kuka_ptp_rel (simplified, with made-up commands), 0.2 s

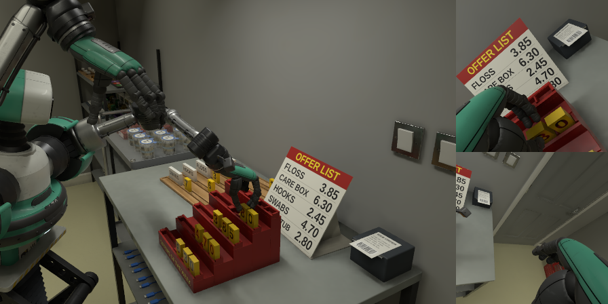R joints 137 44 -66 82 -93 115 -143, 455 -235 499, 0 0 -100, 100 0 0, 96, tips 15 -12 123, 21 106 124, 4 106 125, -13 107 122, -28 104 102. L joints 121 20 -107 79 73 -86 92, 632 92 173, 2 2 -100, -83 -55 -3, 20, tips 15 -29 124, 24 -65 125, 6 -64 125, -10 -42 57, -22 -41 51. Torso joints 216. Base. Camera 698 -833 660, -11 93 -34, 99 11 -1

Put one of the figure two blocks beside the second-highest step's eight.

R: PTP_REL {A1 -0.05, A2 0.01, A3 -0.02, A4 0.04, A5 0.00, A6 -0.04, A7 0.02}
L: PTP_REL {A1 1.89, A2 0.26, A3 -0.15, A4 -0.34, A5 1.60, A6 -0.47, A7 -1.30}
L: GRIP(32.5)
L: SET_thumb({thumb_x 0.0, thumb_y 2.2, thumb_z 0.0})
L: SET_index({index_x 0.0, index_y -1.9, index_z 0.0})
L: SET_middle({middle_x 0.0, middle_y -2.5, middle_z 0.3})
L: SET_ring({ring_x 0.0, ring_y 0.3, ring_z 4.2})
L: SET_little({little_x 0.0, little_y 0.3, little_z 2.7})
